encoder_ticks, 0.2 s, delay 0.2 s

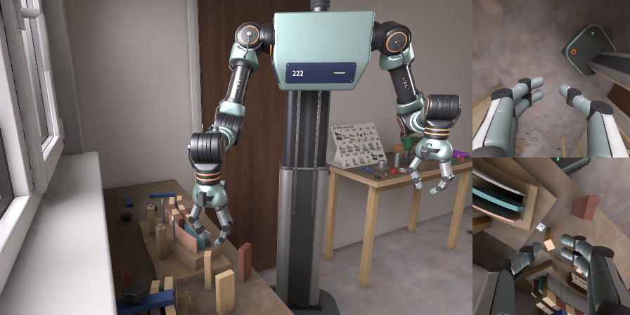R joints 15 13 82 13 -97 -73, 496 -321 939, -1 1 -100, 32 95 1, 29, tips 0 -24 146, 12 23 147, -12 23 147. L joints -19 27 131 27 -108 59, 306 299 1017, 0 0 -100, -75 -66 1, 23, tips 0 21 145, 12 -19 146, -12 -19 146. Torso joints 911. Base. Camera 1169 -206 1320, -97 -7 -25, -7 100 -1
2216,2193,2978,2197,944,1217,29,0,-24,146,12,23,147,-12,23,147,1836,2351,3536,2354,817,2725,23,0,21,145,12,-19,146,-12,-19,146,911,0,0,2048

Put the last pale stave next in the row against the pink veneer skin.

2400,2094,2711,2085,1035,1556,29,0,-24,146,12,23,147,-12,23,147,1834,2353,3538,2354,818,2726,24,0,22,145,12,-19,146,-12,-19,146,911,0,0,2048
